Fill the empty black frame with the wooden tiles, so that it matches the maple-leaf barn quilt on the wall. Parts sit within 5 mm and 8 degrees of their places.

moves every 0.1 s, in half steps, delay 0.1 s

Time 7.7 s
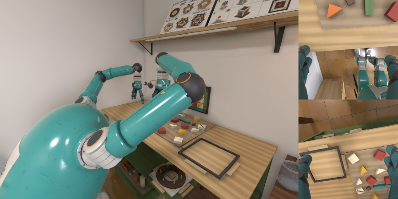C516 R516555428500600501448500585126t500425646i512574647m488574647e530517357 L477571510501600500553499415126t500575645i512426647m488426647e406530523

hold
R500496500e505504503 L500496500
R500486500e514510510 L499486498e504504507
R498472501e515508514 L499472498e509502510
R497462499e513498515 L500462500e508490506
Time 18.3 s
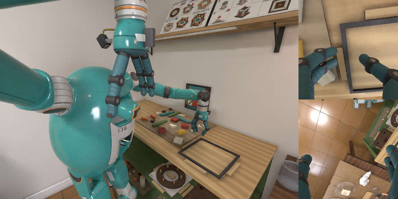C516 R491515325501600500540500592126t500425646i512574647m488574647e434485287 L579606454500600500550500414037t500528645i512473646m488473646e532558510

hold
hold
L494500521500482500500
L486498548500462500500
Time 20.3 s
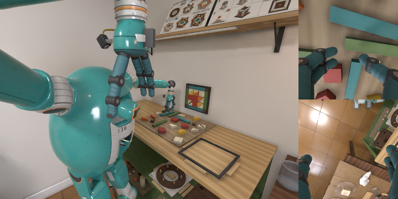C516 R491515325501600500540500592126t500425646i512574647m488574647e434485287 L546607556500600499571501571037t500528645i512473646m488473646e471546549

L462504608503476501500
L470504585502484499500
L481502560502490499500
L490500536
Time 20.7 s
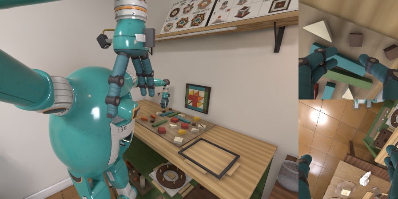C516 R491515325501600500540500592126t500425646i512574647m488574647e434485287 L537607581500600499555501583037t500528645i512473646m488473646e469545550

L496500516
L499502504
hold
hold
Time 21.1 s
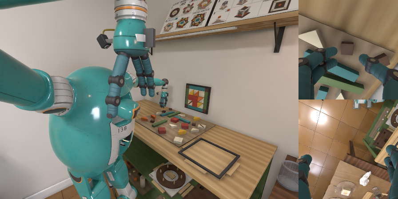C516 R491515325501600500540500592126t500425646i512574647m488574647e434485287 L536608585500600500555500584037t500528645i512473646m488473646e470544550

L500524494502502499500
L499546490502504499500
L500548494
L501538497
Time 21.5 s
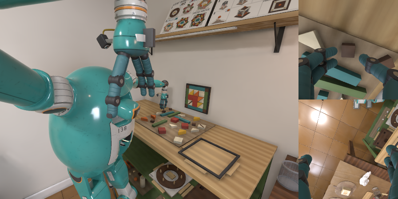C516 R491515325501600500540500592126t500425646i512574647m488574647e434485287 L536613583500600501556499583037t500528645i512473646m488473646e469547549

L502526499t500497500i500502500m500502500e500522492
L500518500t500499500e500518494
L500508500t500497500e501508497
Lt500500501i500499500m500499500e497500499
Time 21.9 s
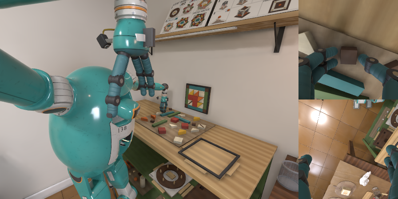C516 R491515325501600500540500592126t500425646i512574647m488574647e434485287 L537619583500600501556499583034t500526645i512474646m488474646e470551548

Lt500500501i500500501m500500501
Lt500496500i500503500m500503500
Lt500494499i500505500m500505500
Lt500494500i500505500m500505500
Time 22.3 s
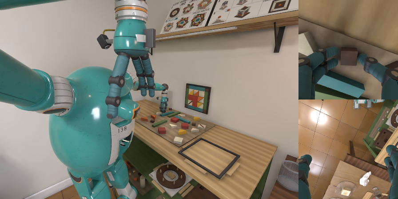C516 R492515325501600500540500592126t500425646i512574647m488574647e434485287 L537619583500600501556499583033t500525646i512475647m488475647e470551548

Lt500495500i500505500m500505500
Lt500498500i500501500m500501500
Lt500495498i500504499m500504499
Lt500491496i500506497m500506497
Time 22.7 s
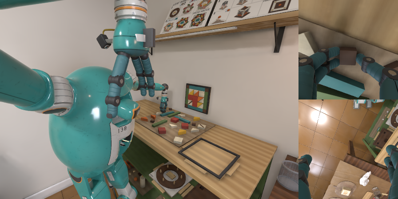C516 R491515325501600500540500592126t500425646i512574647m488574647e434485287 L537619583500600501556499583026t500521646i512478647m488478647e470551548

Lt500490496i500507497m500507497
L500498500t500489496i500509497m500509497
L500488500t500490497
L500476500
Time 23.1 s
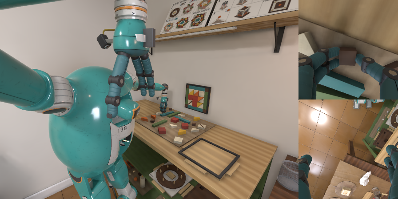C516 R491515325501600500540500592126t500425646i512574647m488574647e434485287 L537619583500600501556499583025t500520645i512478646m488478646e470551548

L500464500i500508498m500508498
L500456500
L499460503
L500470500
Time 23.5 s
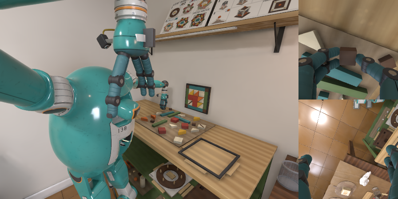C516 R491515325501600500540500592126t500425646i512574647m488574647e434485287 L536611583500600501556499583025t500520645i512478646m488478646e469547549

L500484500
hold
hold
L500500500
L503500497
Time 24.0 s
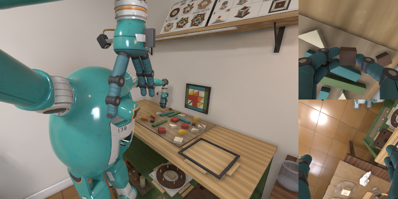C516 R491515325501600500540500592126t500425646i512574647m488574647e434485287 L536608583500600501556499583025t500520645i512478646m488478646e469545550

L512498479
L524494455500502500500
L537492424498506501500
L548490399497506503500
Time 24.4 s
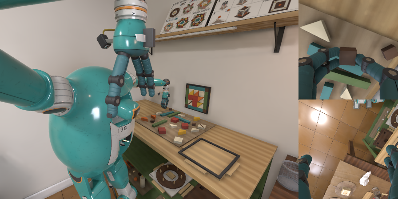C516 R491515325501600500540500592126t500425646i512574647m488574647e434485287 L541607573500600500558500582025t500520645i512478646m488478646e470545549

L553490381497506503500
L550492371497508503500e536512493
L547492366497508503500e541514491
L542494366495506504500e549506489
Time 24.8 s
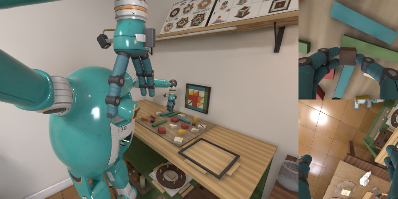C516 R491515325501600500540500592126t500425646i512574647m488574647e434485287 L551605549498600499562502579025t500520645i512478646m488478646e475546549

L534496366495506504500
L529496363495508504500
L525496363496508501500
L520498362496508501500
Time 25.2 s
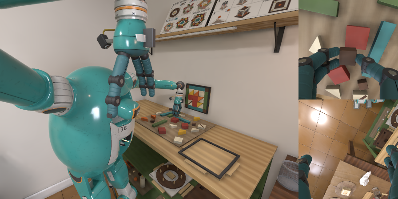C516 R491515325501600500540500592126t500425646i512574647m488574647e434485287 L558604516495600497566505575025t500520645i512478646m488478646e491547545

L514498362495508504500
L508498362495508504500
L502498363494508502500e567540452
L499498366494508502500e565548445
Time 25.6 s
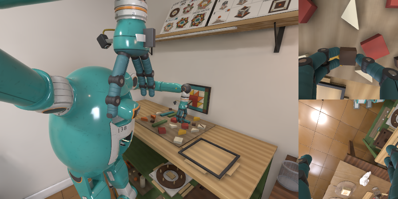C516 R492515325501600500540500592126t500425646i512574647m488574647e434485287 L559604486493600495570508571025t500520645i512478646m488478646e506552536

L493498368497508503500e567536440
L489498369497508503500e569520439
L484498375496506501500e564516436
L479502377495506504500e561516433
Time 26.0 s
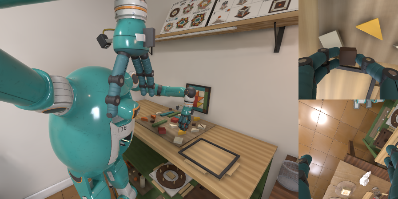C516 R491515325500600500540500592126t500425646i512574647m488574647e434485287 L558604461491599494573511568025t500520645i512478646m488478646e518557525

L475502378495508504500e554522425
L473504385496508501500e547520423
L474504403496506501500e541508435
L479506425496504501500e528508447
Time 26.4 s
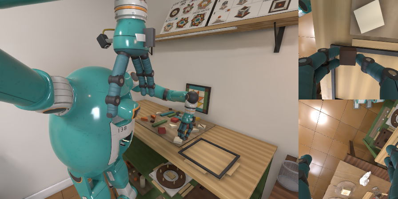C516 R491515325501600500540500592126t500425646i512574647m488574647e434485287 L552605435489599492576514563024t500520645i512478646m488478646e530561509

L484506448496504501500
L490502468
L494502487
hold
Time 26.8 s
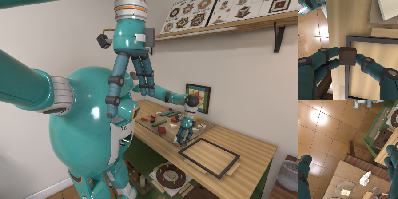C516 R491515325501600500540500592126t500425646i512574647m488574647e434485287 L549606424488599490577515561024t500520645i512478646m488478646e534563500

hold
hold
L515534508500498500500
L529562512497496499500
L519550509
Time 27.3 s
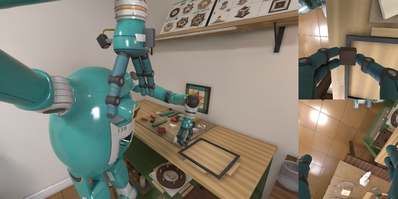C516 R491515325501600500540500592126t500425646i512574647m488574647e434485287 L550609425488599490577515562024t500520645i512478646m488478646e534564500

L508524504499498498500
L500512500
L499510498
L500514500
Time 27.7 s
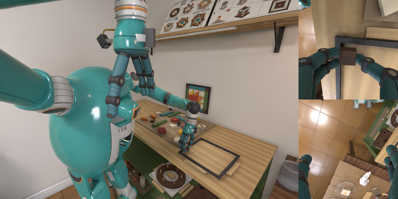C516 R491515325501600500540500592126t500425646i512574647m488574647e434485287 L553617426489599489576515563024t500520645i512478646m488478646e532567501

L500516500
L496510501
L492504500
L494504502
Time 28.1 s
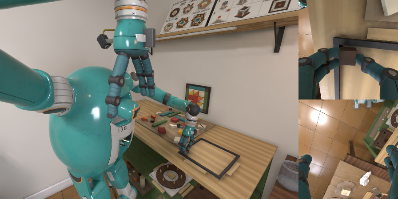C516 R491515325501600500540500592126t500425646i512574647m488574647e434485287 L553619426489599489576515563024t500520645i512478646m488478646e531568501

L498506501t500492498i500506499m500506499
Lt500497500i500502500m500502500
Lt500501500i500499500m500499500
Lt500502500i500498500m500498500
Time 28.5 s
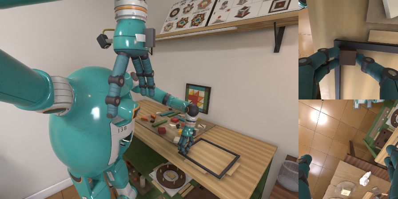C516 R491515325501600500540500592126t500425646i512574647m488574647e434485287 L552620426489599489576515563026t500521646i512478647m488478647e531568501

Lt500503499i500498499m500498499
hold
Li500499500m500499500
Lt500502500m500500501
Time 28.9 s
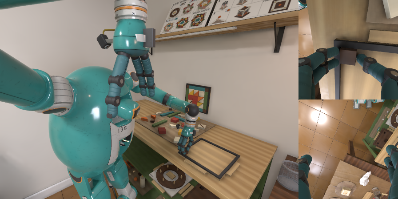C516 R491515325501600500540500592126t500425646i512574647m488574647e434485287 L552620426489599489576515563031t500524645i512475646m488475646e531568501

hold
L497500497
L494498494
hold
hold
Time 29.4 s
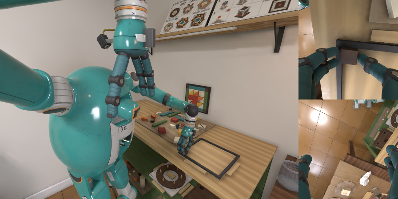C516 R491515325501600500540500592126t500425646i512574647m488574647e434485287 L551620426489599489576515563032t500525645i512475646m488476647e531569501

hold
L503494501
L503484503
L503460503
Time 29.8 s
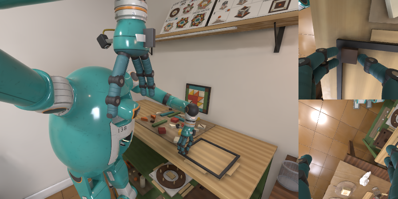C516 R491515325501600500540500592126t500425646i512574647m488574647e434485287 L551619426489599489576515563032t500525645i512475646m488476647e531568501

L502442508498500501500t500503500i500498500m500497499
L506456527489498504500
L511478555478494509500m500497500
L512488593469490508500
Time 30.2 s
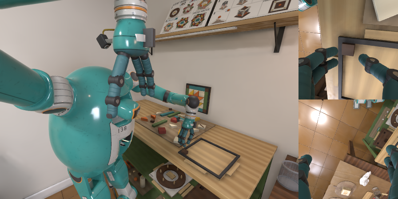C516 R491515325501600500540500592126t500425646i512574647m488574647e434485287 L552610430488598483575520563036t500528645i512474646m488474646e531564505

L511486622468488504500
L503486625474488498500
L495490612481486491500
L490494604486486490500
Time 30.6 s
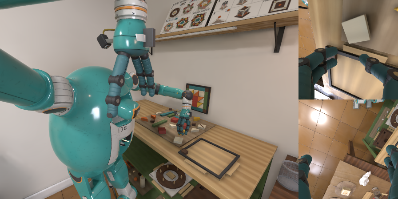C516 R491515325501600500540500592126t500425646i512574647m488574647e434485287 L554606454490592462570534563038t500528645i512473646m488473647e514555530

L483496600492488488500e402460562
L475498596496488487500e390504544
L468500600500486485500e377538529
Re500498500 L458498615506484486500e365530523
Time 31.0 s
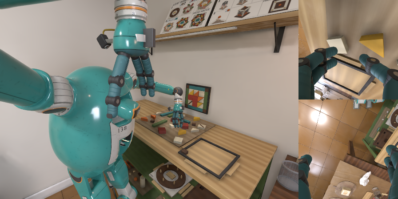C516 R491515325501600500540500592126t500425646i512574647m488574647e434485287 L549605478504590456567530568038t500528645i512473646m488473647e484551545

L443500622511482488500e362502520
L433498617519484492500e372484512
L426498607524486497500
L417504599528486502500
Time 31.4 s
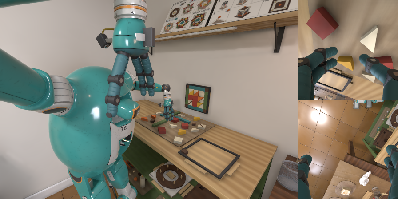C516 R491515325501600500540500592126t500425646i512574647m488574647e433485287 L537604501514593466561519577038t500528645i512473646m488473647e462551548

L414504587529486506500
L408508576529486514500e419500481
L411512565529488518500e433530473
L427514548522490518500e452532475
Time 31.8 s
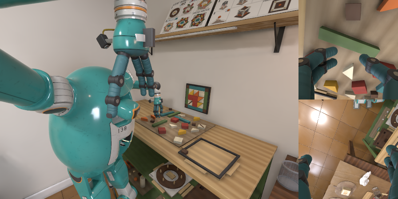C516 R491515325501600500540500592126t500425646i512574647m488574647e434485287 L516606522510599491551503586038t500528645i512473646m488473647e437548544

L441514533516492518500e469526480
L460510519510494514500
L476506510507498508500
hold
